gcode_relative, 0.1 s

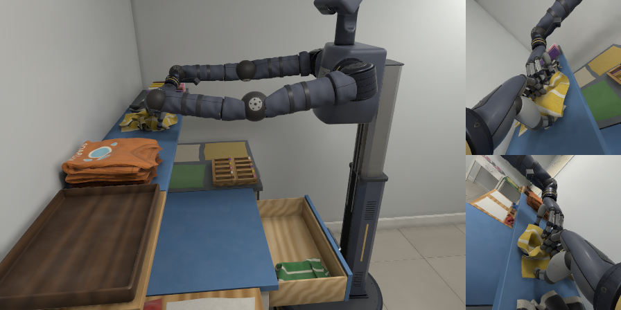R 744 -61 1177, 20 38 -90, 15 90 42, 43, tips 14 18 124, 21 77 126, 4 77 125, -13 77 122, -27 79 109. L 744 46 1181, 22 -43 -87, -14 87 -47, 53, tips 14 -13 124, 21 -81 125, 4 -81 125, -13 -82 122, -27 -84 109. Base. Camera 468 1232 1556, 0 -91 -41, -100 1 -2

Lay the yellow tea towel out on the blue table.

T1 G91 G1 X0.2 Y0.3 Z-0.1 A0.0 B0.0 C0.0 S46.5
T2 G91 G1 X-0.5 Y0.2 Z0.0 A0.0 B0.0 C0.0 S55.6
